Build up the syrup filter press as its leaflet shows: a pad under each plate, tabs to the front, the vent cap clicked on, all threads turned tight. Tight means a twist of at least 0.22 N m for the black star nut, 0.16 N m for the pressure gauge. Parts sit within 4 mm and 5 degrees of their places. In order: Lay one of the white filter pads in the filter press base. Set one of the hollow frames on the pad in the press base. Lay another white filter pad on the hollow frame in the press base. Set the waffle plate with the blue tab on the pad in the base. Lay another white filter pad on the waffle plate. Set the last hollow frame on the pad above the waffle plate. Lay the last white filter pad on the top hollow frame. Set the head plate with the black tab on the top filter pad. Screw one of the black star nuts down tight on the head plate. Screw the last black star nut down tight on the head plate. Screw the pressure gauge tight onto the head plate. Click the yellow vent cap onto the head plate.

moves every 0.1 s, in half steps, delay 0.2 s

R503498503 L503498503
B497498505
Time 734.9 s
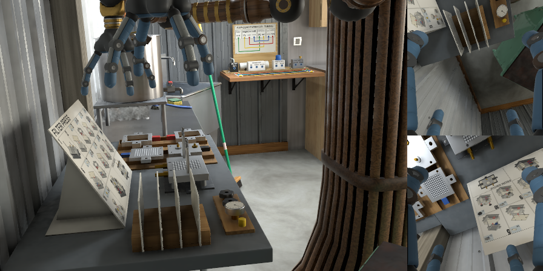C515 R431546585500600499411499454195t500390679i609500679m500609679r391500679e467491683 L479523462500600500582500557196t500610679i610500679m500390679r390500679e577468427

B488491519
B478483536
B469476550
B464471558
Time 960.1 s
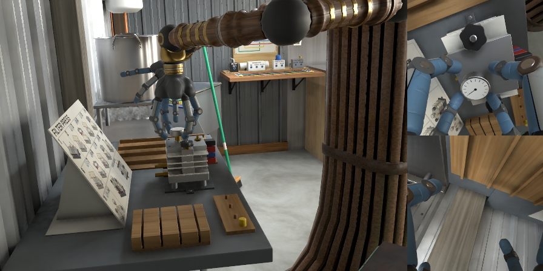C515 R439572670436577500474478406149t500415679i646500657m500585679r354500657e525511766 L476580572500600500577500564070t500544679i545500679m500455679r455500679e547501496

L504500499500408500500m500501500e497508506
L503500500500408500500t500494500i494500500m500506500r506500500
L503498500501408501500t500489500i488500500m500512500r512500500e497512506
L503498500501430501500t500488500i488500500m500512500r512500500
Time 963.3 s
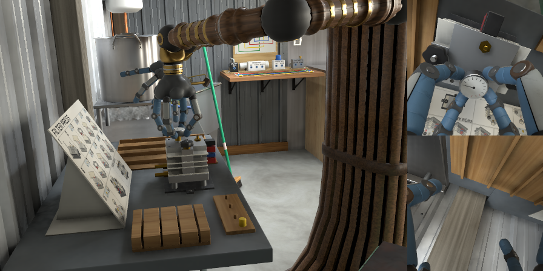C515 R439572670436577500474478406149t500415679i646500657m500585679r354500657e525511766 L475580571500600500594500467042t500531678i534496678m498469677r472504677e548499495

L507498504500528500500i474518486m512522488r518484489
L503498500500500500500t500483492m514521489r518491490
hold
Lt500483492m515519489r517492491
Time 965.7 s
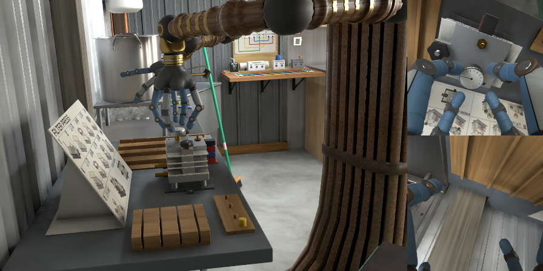C515 R439572671436577499474478406149t500415679i646500657m500585679r354500657e525511766 L477572568500600500595500469059t500538679i540500679m500460679r460500679e550495492

L548500399501504499500t500496500i495500500m500505500r505500500e571504435
L550512400501506499500i498500499m500501499r501500499e570510443
L550520403500508497500t500493498i492500497m500507497r506500497e570512448
L553528406500512497500t500499500i498500500m500502500r502500500e572516452
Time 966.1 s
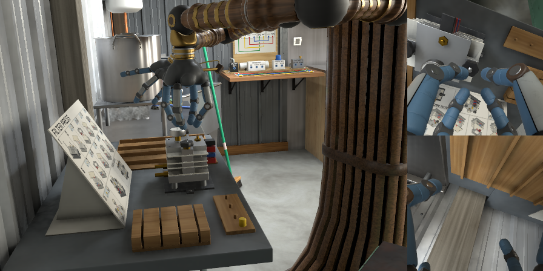C515 R439571670436577500474478406149t500415679i646500657m500585679r354500657e525511766 L486568548499600501594501467036t500528679i529500679m500472679r472500679e565493477

L551534407499516496500t500496498i494500498m500507498r506500498e569514458
L551540410499518496500t500503501i502500502m500498502r499500502e565520465
L550542412500518497500i502500501e563520470
L548544410499516499500e563516472
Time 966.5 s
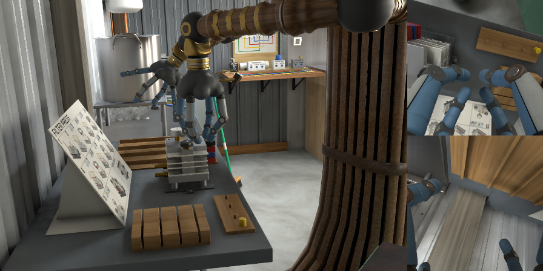C515 R439572670436577500474478406149t500415679i646500657m500585679r354500657e525511766 L497575526501600501591500458028t500524678i524500678m500476678r475500678e582495466

L548544410497514500500e568518474
L550542409499512501500e570518477
L548544410499510501500e570518479
L546548413499510501500e566522484
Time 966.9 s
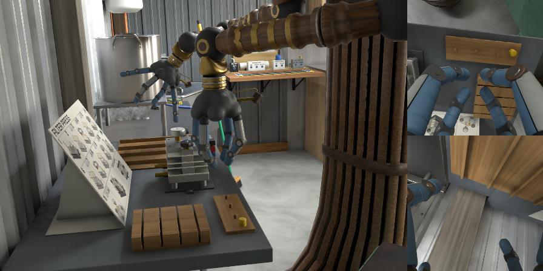C515 R439572670436577500474478406149t500415679i646500657m500585679r354500657e525511766 L507585506502600501585499447032t500526679i526500679m500474679r474500679e598499458

L539554426499508504500e555524489
L529558444499506504500e538528495
L518554470e513528501
L506540491
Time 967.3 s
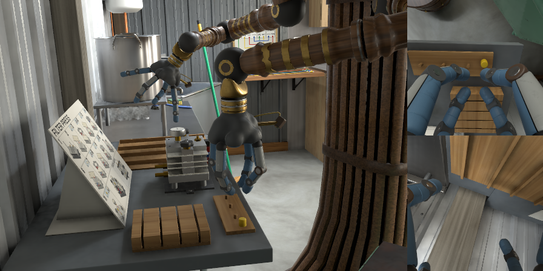C515 R439571670436577500474478406149t500415679i646500657m500585679r354500657e525511766 L517596488500600501580500440032t500526679i526500679m500474679r474500679e614504455

L501520501
hold
L503498500
hold
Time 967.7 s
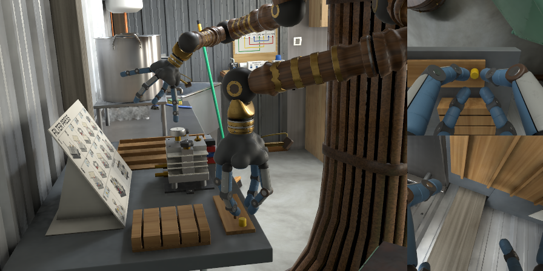C515 R439572670436577500474478406149t500415679i646500657m500585679r354500657e525511766 L519605484500600500579501439032t500526679i526500679m500474679r474500679e616509455

hold
L503500500
L503510500
L501522501
